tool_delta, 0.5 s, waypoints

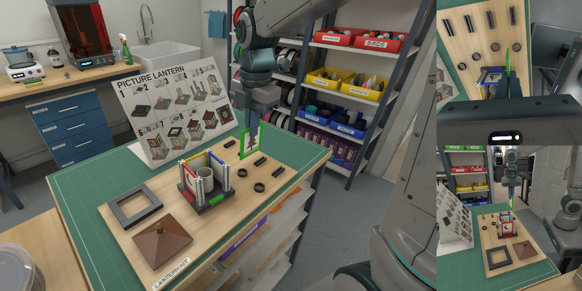R 75 289 478, 0 100 1, 63 0 -78, 3. Camera 492, -1 57 82, 100 2 0

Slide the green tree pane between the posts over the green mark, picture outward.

R397482489500499505497
